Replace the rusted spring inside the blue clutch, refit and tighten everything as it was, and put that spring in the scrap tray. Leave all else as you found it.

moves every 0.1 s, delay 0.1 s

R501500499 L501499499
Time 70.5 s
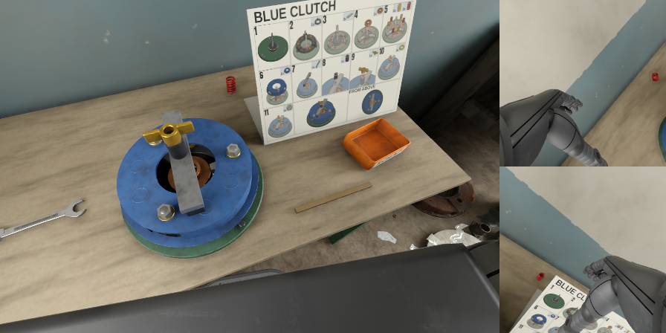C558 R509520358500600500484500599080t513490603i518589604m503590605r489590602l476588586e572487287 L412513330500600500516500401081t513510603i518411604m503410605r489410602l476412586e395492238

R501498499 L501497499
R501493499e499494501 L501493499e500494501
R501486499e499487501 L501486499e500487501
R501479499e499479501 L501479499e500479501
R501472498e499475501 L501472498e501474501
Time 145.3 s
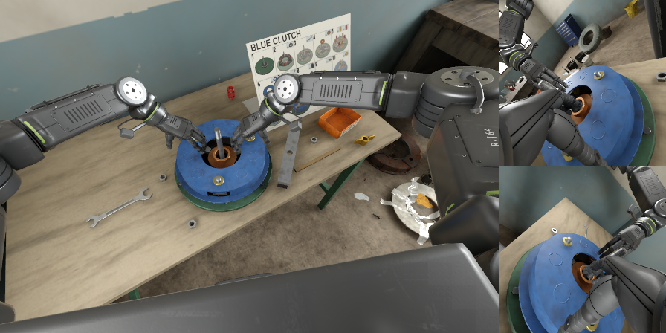C558 R501628347500600500402500478080t512490603i518589604m504589606r490588603l476582588e580559315 L452628345500600500401500512081t512510603i518411604m503411606r490410602l476412586e398565286

R500506498 L501506498
R501517498l500503499 L501517498
R501525498l499502499 L502525498
R502525498 L502525499
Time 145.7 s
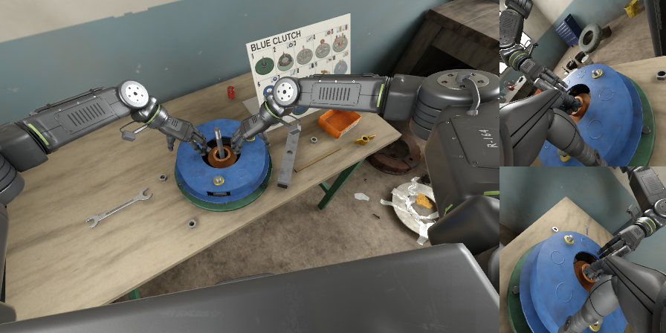C558 R501632347500600500402500478080t512490603i518589604m504589606r489590602l477587586e580562315 L452632345500600500401500512081t512510603i518411604m503411606r490410602l476412586e399567286

R501520498l500501499 L502520499
R501514498 L501513498
R501508498 L501508498
R500504499
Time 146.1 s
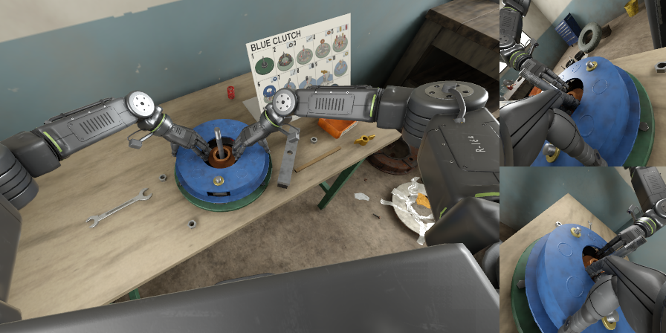C558 R501638347500600500402500478080t512489603i517589604m504589606r489590602l477585587e579565314 L453638344500600500401500512081t512510603i517410604m503411606r490410602l476412586e401571286

R500501499
hold
Li501501501
Rt501501500
Rm500498500r500497500l500497502 Lm500502499r500503500l500502501
R500501499m500492500r500492500l500492504 Lm500508499r500509500l501506503
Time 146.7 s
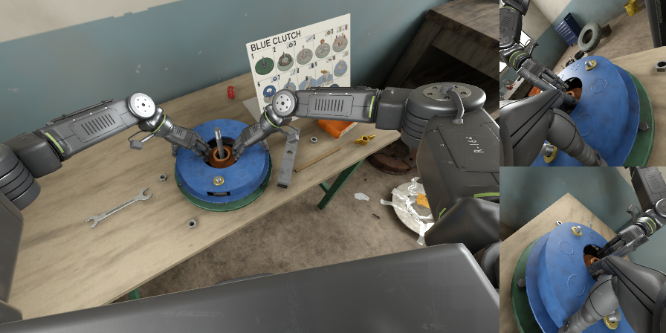C558 R501638347500600500402500478080t513489603i517590604m504589606r489590602l477585587e579566315 L453638345500600500401500512081t513511603i518410604m503411606r490410602l476412586e401571286

Rm500489500r500489500l500489504 L500501498m500512500r500512500l501508504
Rm500489500r500489500l500490503 Li500501500m500513500r500512500
Rt499500500m499489500r500489500l500491501 Lm500513500r500512500l500507503
Rm499488500r500489500l500499501 Lm500512500r500512500l500510502
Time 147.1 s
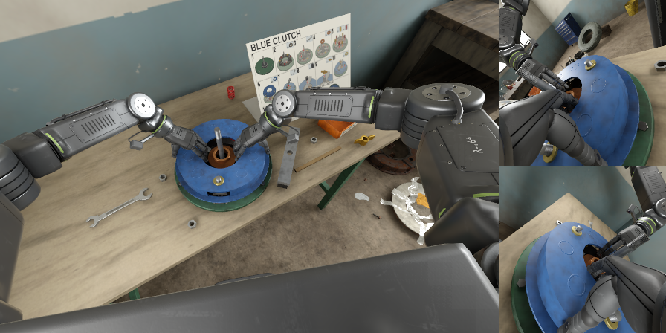C558 R501639347500600500402500478080t513489603i517590604m504577605r489577602l477575591e578566315 L453639344500600500401500511081t513511603i517410604m503425605r490424602l477420590e401571286

R501500499m500488499r500488500 Lm500512500r500512500l500511501
Rm500488500r500488500 Lr500499500l500498499
Rt500506502m500497500r500501500l500499500 Lt500484504i500512503m500499500l499500500
Rt500521503i500492502r500507499 Lt501469505i500519504m500500499
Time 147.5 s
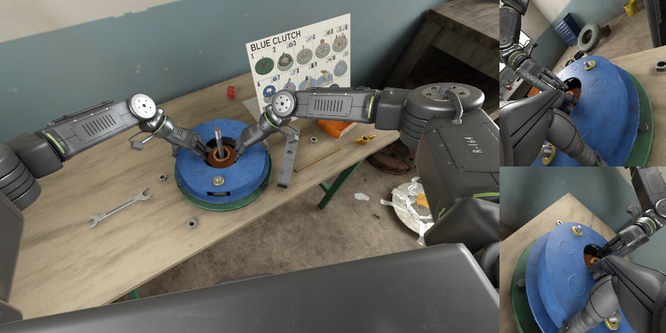C558 R501639347500600500402500478076t513489603i517589604m503565606r489566603l477576591e578566315 L453639344500600500401500512077t513512603i517411604m503435605r490430602l477425591e401571286

Rt501535503i500485504m500497499l499499500 Lt501460502i500523503m500506498r500505500l500504501
Rt501543499i500482503m501492497r500504500l499498501 Lt500464502m500509498
Rt501539499m501490497r500498500l499496501 Lr500507499l500505502
Ri501484503r500495500 Lt498468501i502518502r500507499
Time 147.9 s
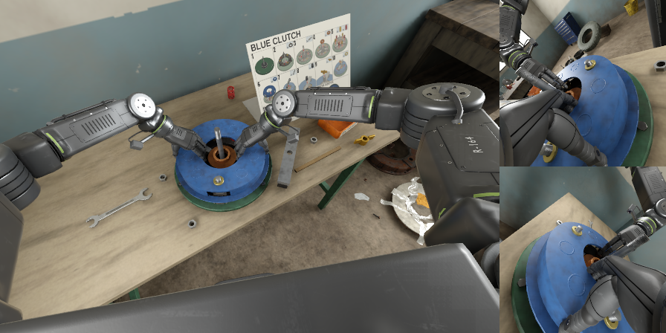C558 R501639347500600500402500478067t513495604i516584606m503567605r489574602l478577591e578566315 L452639344499600500401499511067t514505605i516417605m503433605r490429602l478425591e401571286

Ri501486503l498495502 Lt497467501i502517502r500506499l499506501
Rm500490498r500502500l498494502 Li502516502r500504500l499504501
L500500499
R500497498 L500497499t496467501l499505501
R500493498t500537499i502483503r500498500 L500493499
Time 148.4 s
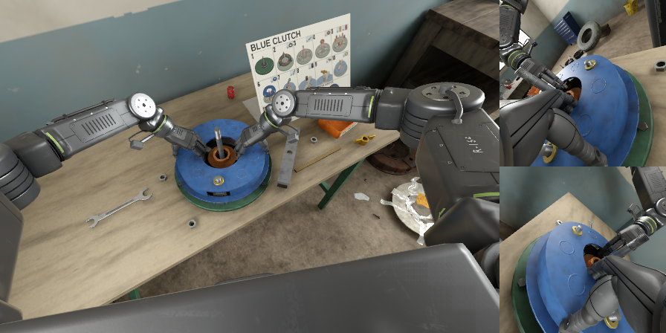C558 R501639347500600500402500478068t514495604i516586605m503566605r489573602l477576591e578566315 L453639344499600500401499511067t514505605i516418605m503434605r489429602l478425591e401571286

R500488498t499537499r500496500e501492502 L500488499i503516502r501506499
R500483498 L500483499e497491501
R500475498i502486503r500501500 L500475499t495468501l498504501e496488501
R500466497 L500465498t500466501i501518502m500507498r500504500l499503501e495482502
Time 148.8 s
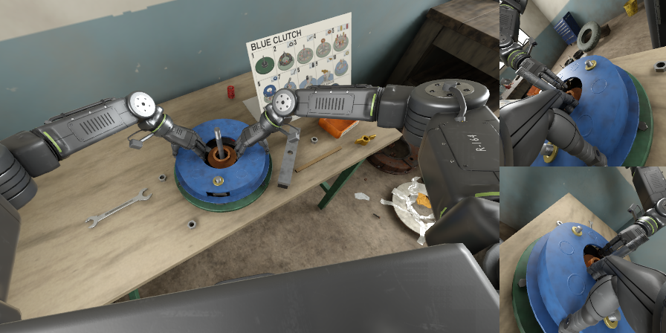C559 R502637346501600499402501478067t514496604i516584606m503567605r489571602l477576591e580562313 L453637343499600499401499512067t514505605i516418605m503433605r490429602l478426591e400568284

R500455497 L500454497
R500439498t498536499i502483503r500498500 L500438497
R500428499 L501426498
R500421498e509463499 L501419499
